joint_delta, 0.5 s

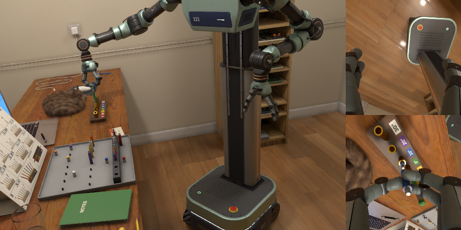R joints 4 61 59 76 -81 -145, 392 -633 886, 8 22 -97, -43 89 17, 0, tips 0 -9 129, 12 7 130, -12 8 130. L joints -57 14 141 8 -83 101, 130 259 841, 0 0 -100, 0 -100 0, 126, tips 0 75 145, 12 -74 147, -12 -74 147. Torso joints 788. Base. Camera 1278 930 1429, -63 -67 -40, -70 71 -9

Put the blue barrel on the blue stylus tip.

R534464457460496470500t500503498i500497499m500497498 B500500500
